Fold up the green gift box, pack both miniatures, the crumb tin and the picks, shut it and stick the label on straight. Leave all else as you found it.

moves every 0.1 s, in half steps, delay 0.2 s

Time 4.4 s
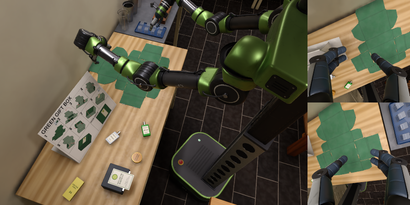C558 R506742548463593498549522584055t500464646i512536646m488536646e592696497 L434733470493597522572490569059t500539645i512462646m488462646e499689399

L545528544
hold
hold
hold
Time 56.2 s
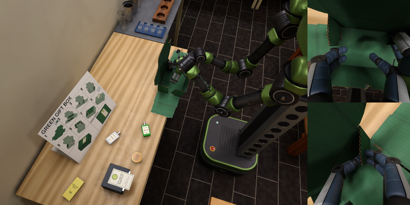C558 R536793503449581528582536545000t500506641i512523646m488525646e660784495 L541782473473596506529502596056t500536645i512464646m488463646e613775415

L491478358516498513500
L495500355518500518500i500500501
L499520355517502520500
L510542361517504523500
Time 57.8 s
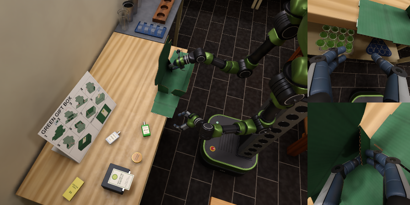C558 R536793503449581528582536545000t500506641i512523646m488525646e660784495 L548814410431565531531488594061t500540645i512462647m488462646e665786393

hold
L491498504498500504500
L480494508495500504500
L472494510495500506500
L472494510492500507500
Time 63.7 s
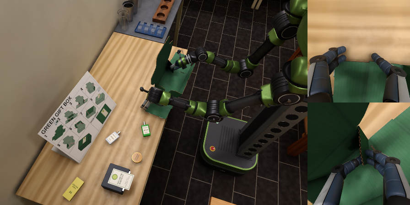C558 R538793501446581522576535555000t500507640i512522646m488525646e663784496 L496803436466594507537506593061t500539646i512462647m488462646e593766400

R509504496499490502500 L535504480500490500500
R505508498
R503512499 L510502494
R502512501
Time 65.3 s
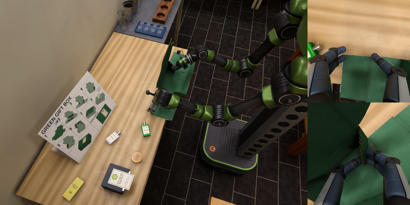C558 R539794500447583516571533562000t500507640i512523646m488525647e662784497 L505797428465593505528505596060t500539645i512462647m488462646e601772397

R499500502 L628496454517506524500
R499502502496500498500 L630504451516504529500
L629510448517504532500
L628518450517502532500
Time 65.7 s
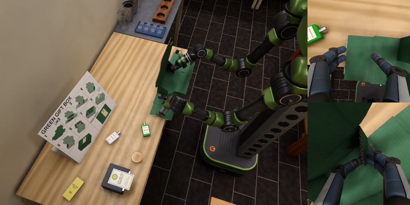C558 R539794500451586515573531561000t500508639i512523646m488525647e659783497 L522794421456589514531500595060t500539646i512462647m488462646e619781392

L622526453518504530500
L587546460516506533500
L545568465515510537500
L514586469510510541500
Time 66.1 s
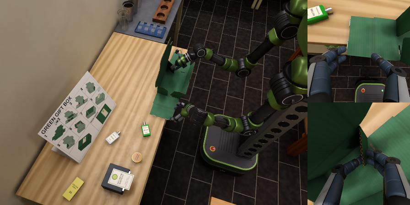C558 R539794500451586515573530561000t500508639i512523646m488525647e659783497 L542796413442578523533497594060t500539646i512462647m488462646e648787390

R500502500 L499588472508510540500
L498566478505506530500
L499536488502504517500
hold
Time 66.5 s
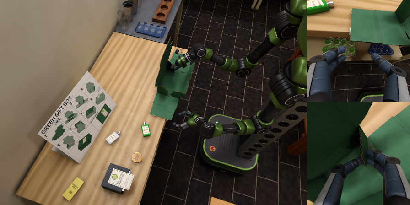C558 R539794500451586515573530561000t500508639i512523646m488525647e659783497 L547808408428562532539498592060t500539646i512462647m488462646e663786393

hold
hold
hold
R502506501 L488498505500496504500
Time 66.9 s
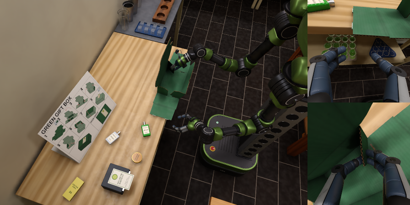C558 R539794500451586515573530561000t500508639i512523646m488525647e659783497 L546813406424556534541500591060t500539646i512462647m488462646e664786393

R502508501 L477496510502490510500
R502510501 L467496512502486514500
R500510500 L464494513502486517500
R499512502 L463494515502486517500
R499512502 L463494515502486517500
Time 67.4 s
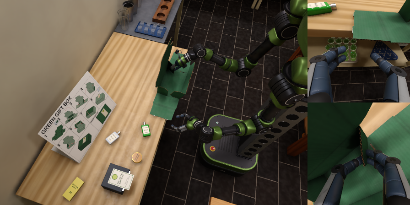C558 R539794500451586515573530561000t500508639i512523646m488526647e659783497 L543812407421553531537501593060t500539646i512462647m488462646e664786393

L463494515502484517500
L466492514503486515500
L475482509502490513500
L486474506503498511500
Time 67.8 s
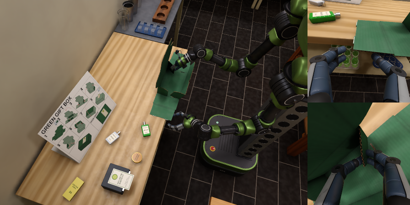C558 R539794500451586515573530561000t500508639i512523646m488526647e659783497 L537811409414545525529503596060t500539646i512462647m488462646e664786392

L492466503505504507500
L495460502506510505500
L493452505508518502500
L491446509511526497500
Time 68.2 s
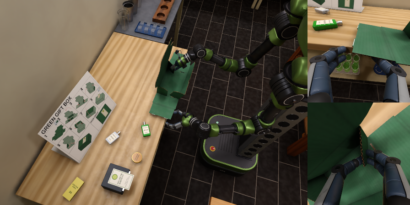C558 R539794500451586515573530561000t500508639i512524646m488526647e659783497 L533808410411539523526503596060t500539646i512462647m488462646e664786392

L491442513513530493500
L493440517512532490500
L496440520511532488500t500500499
L499440524508532484500
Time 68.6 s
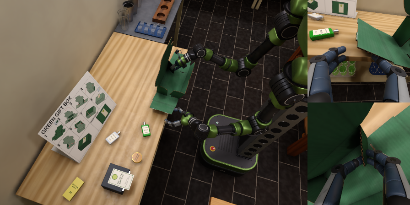C558 R539794501451586515573530561000t500508639i512524646m488525647e659783497 L532800412415538536538497593060t500539646i512462647m488462646e657787391

L501444532508528477500
L503446538504526471500t500501500
L505448541502522465500
L506452539501522464500
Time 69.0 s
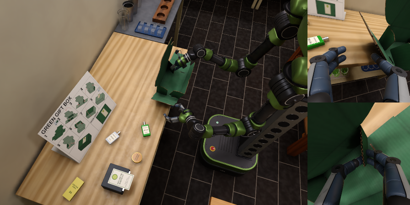C558 R539794500451586515573530561000t500508639i512524646m488525647e659783497 L532791416425542552552489584060t500538645i512462647m488462646e647787389

L506466528499516472500
L505480516
hold
Lt500501501
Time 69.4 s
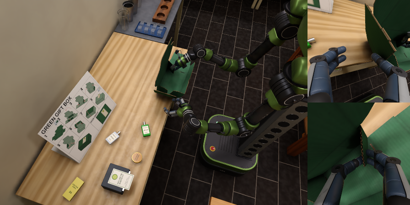C558 R539794500451586515573530561000t500508639i512524646m488525647e659783497 L533784422441554560559478578060t500539645i512462647m488462646e636785387

hold
hold
R500508500495500497500
R499504502495500493500
R496500503494500490500
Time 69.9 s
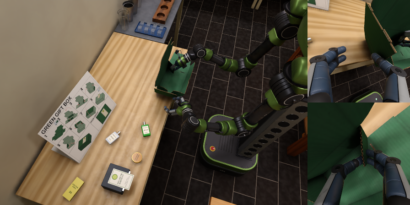C558 R539794500451586515573530561000t500508639i512524646m488525647e659783497 L533783423444556561560476577060t500539646i512462647m488462646e634785387

R496498503494500490500
R495494504494500490500i500489498m500478493
R495492504494500490500
hold
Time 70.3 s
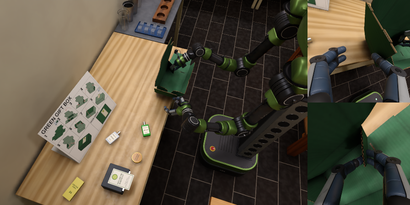C558 R538794500455588514574528561000t500508639i512524646m488525647e656782497 L533783422444556561560476577060t500539646i512462647m488462646e634785387

Lt500501499
hold
hold
L503494511502504492500
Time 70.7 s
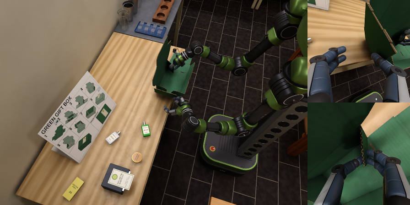C558 R537793501460591513575525561000t500508639i512524646m488526647e653781498 L533783423444556561560476577060t500539646i512462647m488462646e634785387

L503488520502510483500
R501502498 L504484527501514476500
L505482530501516471500t500500501
L506482532502514470500
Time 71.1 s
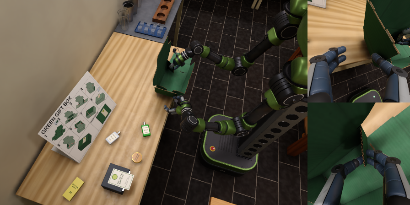C558 R538793501460591512576525561000t500508639i512524646m488526647e652781498 L533782424448558563561473575061t500540645i512462647m488462646e632785387

R502502501 L507486533502512470500
L509488534502512470500
L510490532501510471500
L508490524500508478500
